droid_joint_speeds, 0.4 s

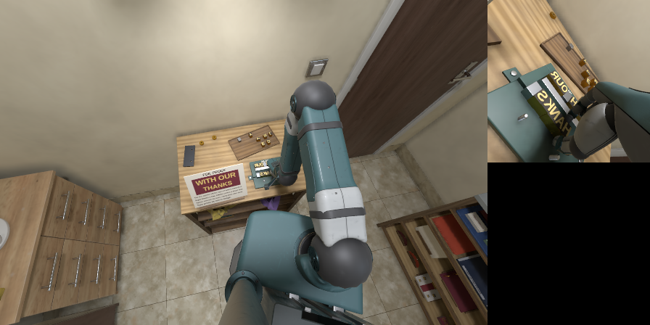R joints -20 67 126 -50 -15, 431 142 34, 7 -14 -99, 85 53 -2, 13, tips 14 27 124, 15 67 125, 7 45 63. Torso joints 879. Base. Head 14 63. Camera 1 189 950, 44 11 -89, 24 -97 0

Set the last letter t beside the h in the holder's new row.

[-0.04, -0.25, -0.11, 0.41, 0.09, 0.84, 0.001, -0.004, 0.000, 0.000, 0.000, 0.000, 0.000, 0.001, 0.015, 0.000, 0.000, 0.000, 0.000, 0.00, 0.00]
